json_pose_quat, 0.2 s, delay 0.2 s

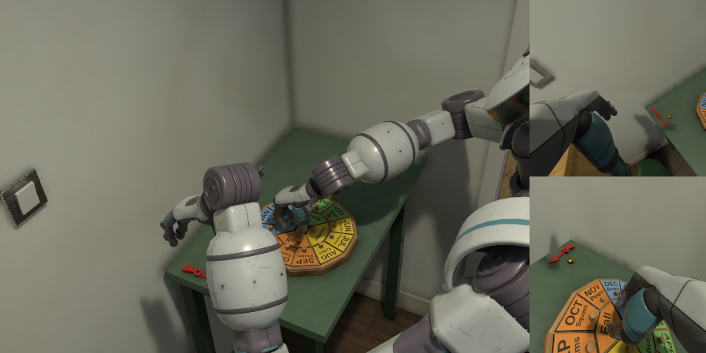R 658 -166 69, 2 2 -100, 99 -17 2, 17, tips 21 32 153, 23 84 155, 9 54 90. L 673 188 315, 0 0 -100, -100 0 0, 119, tips 21 14 152, 30 -130 154, 6 -130 154. Base. Camera 45 871 1205, 43 -66 -62, -86 -50 -8
{"right": {"position": [0.658, -0.166, 0.069], "rotation": [0.002, -0.765, -0.644, -0.015], "gripper": 0.017, "thumb": [0.021, 0.032, 0.153], "index": [0.023, 0.084, 0.155], "middle": [0.009, 0.054, 0.090]}, "left": {"position": [0.673, 0.188, 0.315], "rotation": [0.000, -0.707, 0.707, 0.000], "gripper": 0.119, "thumb": [0.021, 0.014, 0.152], "index": [0.030, -0.130, 0.154], "middle": [0.006, -0.130, 0.154]}, "base": [0.000, 0.000, 0.000]}

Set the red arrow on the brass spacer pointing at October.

{"right": {"position": [0.708, -0.109, 0.078], "rotation": [0.005, -0.621, -0.784, -0.009], "gripper": 0.018, "thumb": [0.021, 0.031, 0.153], "index": [0.022, 0.085, 0.155], "middle": [0.009, 0.054, 0.092]}, "left": {"position": [0.674, 0.188, 0.315]}}
